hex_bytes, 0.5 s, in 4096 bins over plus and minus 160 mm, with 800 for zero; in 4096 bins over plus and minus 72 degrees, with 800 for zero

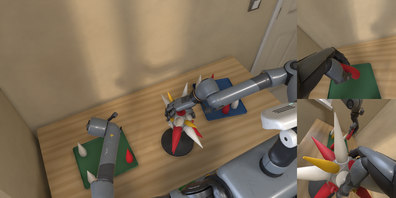R 122 1004 687, -1 100 -1, -100 -1 3, 96, tips 11 -17 119, 29 106 124, 6 107 124, -18 102 121. L -247 1048 648, 25 96 10, 72 -12 -68, 19, tips 17 -29 123, 25 -66 124, 6 -64 125, -13 -42 57. Base. Camera 1253, -2 78 62, 100 3 0

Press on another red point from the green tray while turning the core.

7F07DC8108117FD5770AE8297FA8088008008007F38098037F580C7F99F8B9185C7059C85EBF3C800800800800800800800800800800800800800800800
